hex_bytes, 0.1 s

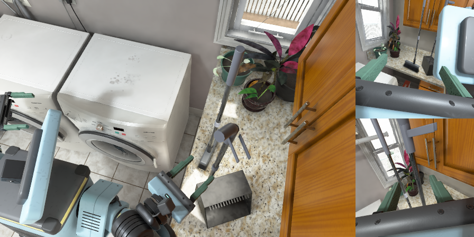R 41 600 146, 72 14 68, 69 0 -73, 60. L -555 753 402, 100 7 6, 5 8 -100, 110. Camera 2226, -2 90 44, 100 2 0

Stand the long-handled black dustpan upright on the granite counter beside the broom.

7FD8097C8800800800746800800800800800800000
